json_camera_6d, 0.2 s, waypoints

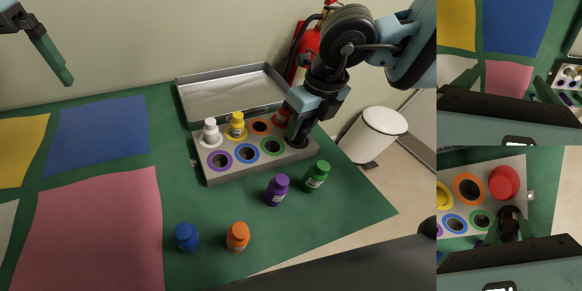R 190 -32 444, 0 62 78, 92 -30 24, 35. L -303 -99 292, 0 62 79, 98 -17 13, 110. Base. Head -12 52. Camera 390, 0 -62 -79
{"right": {"position": [0.190, -0.032, 0.444], "rotation": [-0.385, -0.721, 0.576, 0.923, -0.301, 0.239], "gripper": 0.035}, "left": {"position": [-0.303, -0.099, 0.292], "rotation": [-0.210, -0.769, 0.603, 0.978, -0.165, 0.129], "gripper": 0.110}, "base": [0.000, 0.000, 0.000], "head": [-0.210, 0.906]}

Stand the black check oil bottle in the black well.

{"right": {"position": [0.190, -0.029, 0.448], "rotation": [-0.385, -0.721, 0.576, 0.923, -0.302, 0.239], "gripper": 0.024}, "left": {"position": [-0.303, -0.099, 0.292], "rotation": [-0.210, -0.769, 0.603, 0.978, -0.165, 0.129], "gripper": 0.110}, "base": [0.000, 0.000, 0.000], "head": [-0.210, 0.906]}
